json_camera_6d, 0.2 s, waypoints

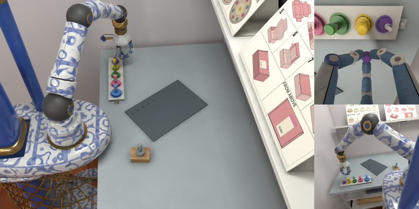R -173 -253 1705, 0 65 76, 41 -69 60, 14, tips 0 -14 146, 12 7 146, -14 8 146. Base. Camera 1220, 0 -65 -76
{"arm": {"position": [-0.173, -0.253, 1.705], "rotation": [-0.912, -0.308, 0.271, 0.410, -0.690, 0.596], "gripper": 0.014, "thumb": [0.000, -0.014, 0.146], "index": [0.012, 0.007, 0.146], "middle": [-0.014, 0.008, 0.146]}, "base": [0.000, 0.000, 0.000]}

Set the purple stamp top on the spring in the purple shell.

{"arm": {"position": [-0.208, -0.272, 1.718], "rotation": [-0.912, -0.309, 0.268, 0.410, -0.691, 0.595], "gripper": 0.000, "thumb": [0.000, -0.007, 0.143], "index": [0.001, 0.001, 0.140], "middle": [-0.004, 0.003, 0.141]}, "base": [0.000, 0.000, 0.000]}
